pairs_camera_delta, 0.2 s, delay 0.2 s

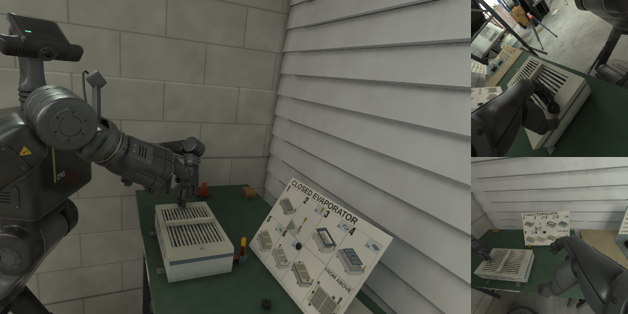R -157 47 558, -19 55 82, 98 4 20, 78, tips 15 0 124, 24 93 126, 7 94 125, -10 41 66, -21 39 60. L -205 173 1144, -10 96 27, 2 -27 96, 38, tips 15 -20 125, 24 -73 125, 6 -74 125, -10 -40 66, -22 -39 59. Base. Camera 609, 10 -96 -27

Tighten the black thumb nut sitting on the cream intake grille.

R: position x=-2 y=-1 z=+0 grip=-1 thumb thumb_x=+0 thumb_y=+0 thumb_z=+0 index index_x=+0 index_y=+0 index_z=+0 middle middle_x=+0 middle_y=+0 middle_z=+0 ring ring_x=+0 ring_y=+0 ring_z=+0 little little_x=-1 little_y=+0 little_z=+0 | L: position x=-5 y=-1 z=+0 rotation rx=+4.2 ry=-40.6 rz=-11.5 grip=-2 thumb thumb_x=+0 thumb_y=-1 thumb_z=+0 index index_x=+0 index_y=+1 index_z=+0 middle middle_x=+0 middle_y=+1 middle_z=+0 ring ring_x=+0 ring_y=+0 ring_z=+0 | base forward=+0 left=+0 turn_left=+0.0
